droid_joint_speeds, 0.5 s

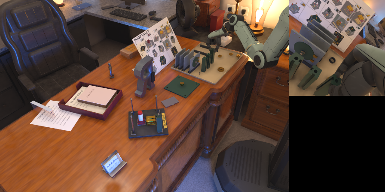R joints 54 13 97 21 -80 -35, 472 -394 127, 0 0 -100, 95 -30 0, 8, tips 19 38 148, 21 77 150, 9 53 77, -13 50 69. Torso joints 727. Base. Camera 272 1117 983, 35 -68 -65, -91 -40 -8

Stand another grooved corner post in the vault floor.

[-0.03, 0.15, 0.37, -0.01, -0.49, 0.18, 1.00, 0.000, 0.000, 0.000, 0.000, -0.002, -0.001, 0.000, 0.002, -0.001, 0.000, 0.002, -0.003, 0.000, 0.000, 0.000, 0.000]
